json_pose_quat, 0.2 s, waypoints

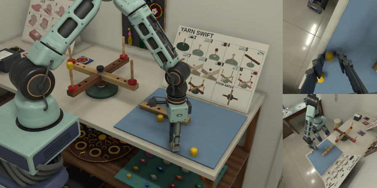R 307 -357 816, 0 -1 -100, 78 62 -1, 39. Base. Camera -554 -721 1610, 73 43 -54, 50 -86 0
{"arm": {"position": [0.307, -0.357, 0.816], "rotation": [0.003, 0.434, 0.901, -0.005], "gripper": 0.039}, "base": [0.000, 0.000, 0.000]}

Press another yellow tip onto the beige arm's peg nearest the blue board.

{"arm": {"gripper": 0.015}}
